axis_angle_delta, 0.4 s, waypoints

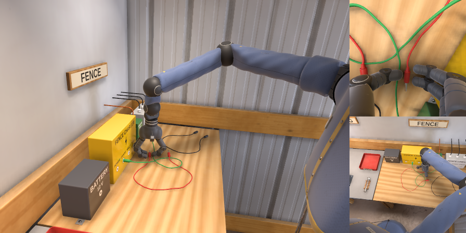R 831 -172 5, 6 -4 -100, 84 54 3, 21, tips 0 -22 158, 15 21 160, -15 21 160. Base. Camera 307 709 595, 39 -86 -34, -90 -43 5

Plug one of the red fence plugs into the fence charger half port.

position: 0.0 0.0 -0.4; rotation: 0.46 -0.84 -0.29 0.1; gripper: 1.2; thumb: 0.0 0.3 0.1; index: 0.0 -0.4 0.0; middle: 0.0 -0.4 0.0
base: 0.0 0.0 0.0
